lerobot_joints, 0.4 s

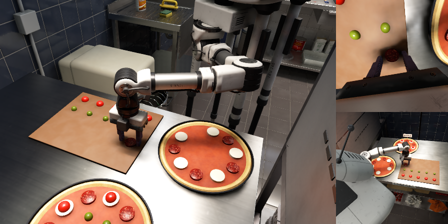R joints -67 101 89 101 79 89 116, 730 138 29, 1 0 -100, -49 87 0, 53. Torso joints 599. Base. Camera 1020 640 614, -52 -58 -63, -76 64 4
{"j1.pos": -66.9, "j2.pos": 101.2, "j3.pos": 88.7, "j4.pos": 100.9, "j5.pos": 78.9, "j6.pos": 88.8, "j7.pos": 116.4, "grip.pos": 48, "t1.pos": 599.4, "forward.pos": 0.0, "left.pos": 0.0, "turn_left.pos": 0.0}

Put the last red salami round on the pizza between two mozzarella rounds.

{"j1.pos": -66.9, "j2.pos": 100.9, "j3.pos": 89.2, "j4.pos": 101.1, "j5.pos": 79.4, "j6.pos": 88.3, "j7.pos": 116.3, "grip.pos": 35, "t1.pos": 599.4, "forward.pos": -0.1, "left.pos": 0.0, "turn_left.pos": 0.0}
